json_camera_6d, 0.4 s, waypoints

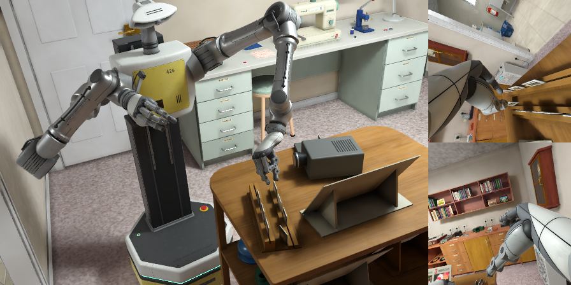R -129 -70 1206, 88 47 -3, -8 9 -99, 104, tips 9 -10 133, 25 112 135, 7 113 135, -11 113 131. L 187 118 1340, 29 96 1, 82 -25 51, 7, tips 16 -34 134, 17 -67 136, 7 -47 80, -11 -43 71. Base. Camera 955, -8 -86 -51
{"right": {"position": [-0.129, -0.070, 1.206], "rotation": [0.465, -0.877, -0.121, -0.084, 0.093, -0.992], "gripper": 0.104, "thumb": [0.009, -0.010, 0.133], "index": [0.025, 0.112, 0.135], "middle": [0.007, 0.113, 0.135], "ring": [-0.011, 0.113, 0.131]}, "left": {"position": [0.187, 0.118, 1.340], "rotation": [-0.488, 0.142, 0.861, 0.823, -0.255, 0.508], "gripper": 0.007, "thumb": [0.016, -0.034, 0.134], "index": [0.017, -0.067, 0.136], "middle": [0.007, -0.047, 0.080], "ring": [-0.011, -0.043, 0.071]}, "base": [0.000, 0.000, 0.000]}

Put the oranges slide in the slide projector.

{"right": {"position": [-0.129, -0.070, 1.206], "rotation": [0.465, -0.877, -0.120, -0.083, 0.092, -0.992], "gripper": 0.104, "thumb": [0.009, -0.010, 0.133], "index": [0.025, 0.112, 0.135], "middle": [0.007, 0.113, 0.135], "ring": [-0.011, 0.113, 0.131]}, "left": {"position": [0.160, 0.167, 1.314], "rotation": [-0.211, 0.064, 0.975, 0.972, -0.094, 0.217], "gripper": 0.007, "thumb": [0.016, -0.034, 0.134], "index": [0.017, -0.067, 0.135], "middle": [0.007, -0.047, 0.080], "ring": [-0.011, -0.043, 0.071]}, "base": [0.000, 0.000, 0.000]}
